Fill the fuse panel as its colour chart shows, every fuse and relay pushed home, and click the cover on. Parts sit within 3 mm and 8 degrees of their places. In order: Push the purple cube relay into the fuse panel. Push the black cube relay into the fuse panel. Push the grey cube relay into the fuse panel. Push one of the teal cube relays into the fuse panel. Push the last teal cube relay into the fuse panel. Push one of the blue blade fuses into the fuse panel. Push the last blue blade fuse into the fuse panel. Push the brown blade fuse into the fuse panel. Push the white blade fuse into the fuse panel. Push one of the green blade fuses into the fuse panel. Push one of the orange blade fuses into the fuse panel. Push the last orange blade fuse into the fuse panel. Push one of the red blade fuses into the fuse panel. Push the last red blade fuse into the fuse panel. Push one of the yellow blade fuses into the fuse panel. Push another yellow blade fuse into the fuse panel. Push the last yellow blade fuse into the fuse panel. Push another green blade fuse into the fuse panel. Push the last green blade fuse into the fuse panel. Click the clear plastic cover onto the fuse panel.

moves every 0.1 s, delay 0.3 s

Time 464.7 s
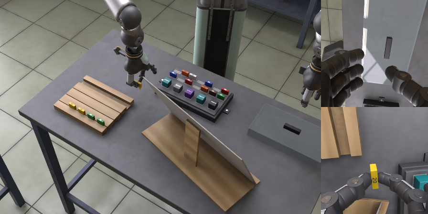C549 R481777524502600507555492583003t500489644i523584643m500510646r477578645e438671572 L620754482504600506445507417029t500524645i523477647m500477647r477477647e658652533

R555499506e530506473
R555499507e532507474
R555499507e536507474
R554499506e539506475
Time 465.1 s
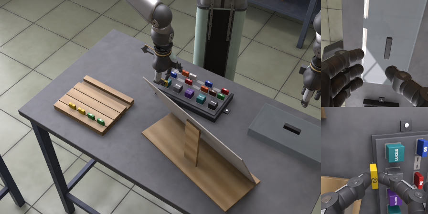C549 R503777527502600507555492583003t500488644i523584643m500510646r477578645e448673561 L620755482503600506445507417029t500524645i523477647m500477647r477477647e658652533

R556499506e544501475
R555500507t500513494i500505497m500481490r500501499e545495477
R550502506t500521489i500506496m500469481r500503498
R541504505t500526485m500463474r500502499
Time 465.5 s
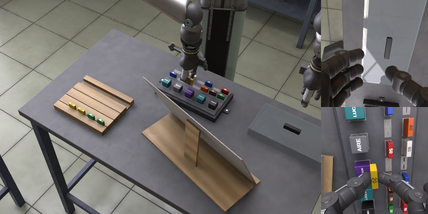C549 R530777529503600507555492583003t500488644i523584643m500510646r477578645e463676550 L620754482503600506445507417029t500524645i523477647m500477647r477477647e658652533

R531508504i500503498r500501500
R520512503m500462474r500499501
R508514502r500498501
R501514501i500502499
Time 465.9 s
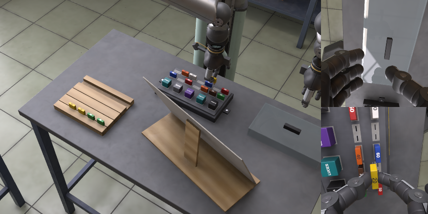C549 R549778531502600508555492583002t500489644i523587641m500509646r477580644e481676542 L620755482503600506445507417029t500524645i523477647m500477647r477477647e658652533

R499509502
R499503502
hold
hold
